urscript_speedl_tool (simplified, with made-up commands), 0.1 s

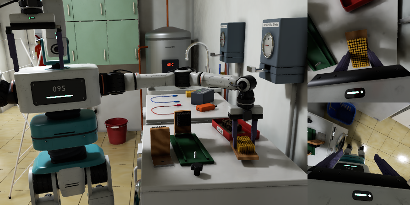R -380 106 912, 0 100 0, -96 0 -28, 128. L 361 477 1074, 1 100 1, 100 -1 -7, 61. Base. Camera 533, -1 26 97, 100 3 0

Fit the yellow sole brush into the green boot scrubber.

right: speedl(in_tool([0.000, 0.000, 0.000, 0.00, 0.00, 0.00]), a=5)
right: rq_move(0)
left: speedl(in_tool([0.107, -0.196, -0.051, -0.01, -0.01, -0.15]), a=5)
left: rq_move(153)
set_base([0.000, 0.000, 0.00])
